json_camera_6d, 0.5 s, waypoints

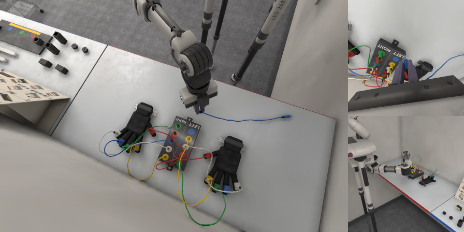R 95 -24 579, 18 52 84, 92 -40 5, 11. Base. Camera 1534, -7 -29 -95
{"arm": {"position": [0.095, -0.024, 0.579], "rotation": [-0.358, -0.759, 0.544, 0.917, -0.395, 0.052], "gripper": 0.011}, "base": [0.000, 0.000, 0.000]}

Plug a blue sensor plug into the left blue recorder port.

{"arm": {"position": [0.067, 0.023, 0.566], "rotation": [-0.110, -0.610, 0.785, 0.982, -0.188, -0.008], "gripper": 0.000}, "base": [0.000, 0.000, 0.000]}
